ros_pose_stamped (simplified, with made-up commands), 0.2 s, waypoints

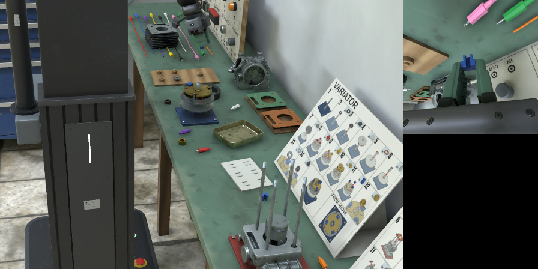R 440 -487 83, -23 -33 -91, 83 -56 -1, 17. Base. Camera -1686 82 946, 83 -23 -50, -23 -97 6
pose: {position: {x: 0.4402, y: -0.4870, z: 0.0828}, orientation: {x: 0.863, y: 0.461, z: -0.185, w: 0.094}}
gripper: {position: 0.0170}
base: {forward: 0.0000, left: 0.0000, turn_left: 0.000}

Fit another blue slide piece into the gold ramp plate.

pose: {position: {x: 0.4403, y: -0.4871, z: 0.0826}, orientation: {x: 0.863, y: 0.461, z: -0.185, w: 0.094}}
gripper: {position: 0.0000}
base: {forward: -0.0019, left: 0.0000, turn_left: 0.000}
